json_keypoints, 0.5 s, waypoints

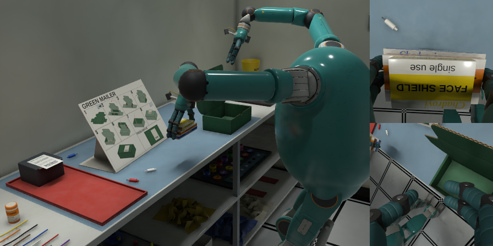R 479 -236 332, 13 54 -83, 55 -74 -39, 34, tips 0 -26 145, 12 25 146, -12 25 147. L 446 249 155, 18 0 -98, 0 -100 0, 125, tips 0 75 145, 12 -67 147, -12 -67 146. Base. Camera -376 1443 709, 53 -78 -34, -84 -55 -4
{"right": {"points": [463.5, -300.5, 432.4, 463.9, -216.2, 342.8, 493.9, -256.1, 321.8], "thumb": [0.0, -26.4, 145.1], "index": [11.5, 25.0, 146.4], "middle": [-11.5, 24.7, 146.6]}, "left": {"points": [424.7, 249.6, 272.9, 446.4, 176.4, 155.2, 446.2, 321.7, 154.5], "thumb": [0.0, 75.4, 145.2], "index": [11.5, -67.1, 147.3], "middle": [-11.5, -66.9, 146.0]}, "base": [0.0, 0.0, 0.000]}

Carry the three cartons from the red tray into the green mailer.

{"right": {"points": [463.4, -300.4, 432.4, 463.7, -215.9, 342.9, 493.9, -256.0, 321.8], "thumb": [0.0, -26.5, 145.1], "index": [11.5, 25.1, 146.1], "middle": [-11.5, 25.1, 146.2]}, "left": {"points": [424.8, 249.7, 273.4, 446.6, 183.9, 155.7, 446.3, 314.4, 155.0], "thumb": [0.0, 65.3, 149.0], "index": [11.5, -59.6, 149.1], "middle": [-11.5, -56.0, 148.3]}, "base": [-6.5, -84.2, 0.004]}
